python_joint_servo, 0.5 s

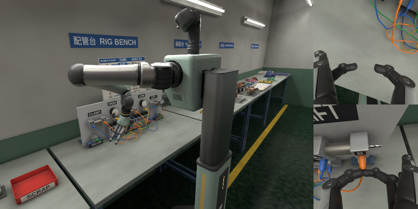R joints 94 67 -122 113 -32 -33 -148, 584 -344 151, 61 0 -79, -1 -100 0, 0, tips 0 -14 128, 23 89 140, 0 0 128, -23 88 140. L joints 98 53 -122 137 -71 -27 -81, 374 259 139, 20 7 -98, 33 -95 -1, 36, tips 0 28 130, 23 -96 135, 0 -26 131, -23 -102 129. Torso joints 869. Base. Camera -459 796 637, 67 -68 -29, -72 -70 -2
right.servo_j([1.647, 1.169, -2.125, 1.979, -0.563, -0.573, -2.576])
right.gripper.move(0.000)
right.move_thumb(0.000, -0.014, 0.128)
right.move_index(0.023, 0.089, 0.140)
right.move_middle(0.000, 0.000, 0.128)
right.move_ring(-0.023, 0.088, 0.140)
left.servo_j([1.705, 0.932, -2.124, 2.395, -1.242, -0.474, -1.405])
left.gripper.move(0.036)
left.move_thumb(0.000, 0.028, 0.130)
left.move_index(0.023, -0.096, 0.135)
left.move_middle(0.000, -0.026, 0.131)
left.move_ring(-0.023, -0.102, 0.129)
torso.move(0.869)
base.move(0.000, 0.000, 0.000)

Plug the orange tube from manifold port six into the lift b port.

right.servo_j([1.645, 1.145, -2.117, 1.947, -0.563, -0.564, -2.564])
right.move_thumb(0.000, 0.002, 0.119)
right.move_index(0.023, 0.090, 0.139)
right.move_middle(0.000, -0.020, 0.114)
right.move_ring(-0.023, 0.082, 0.143)
left.servo_j([1.704, 0.931, -2.123, 2.388, -1.240, -0.470, -1.411])
left.move_index(0.023, -0.100, 0.131)
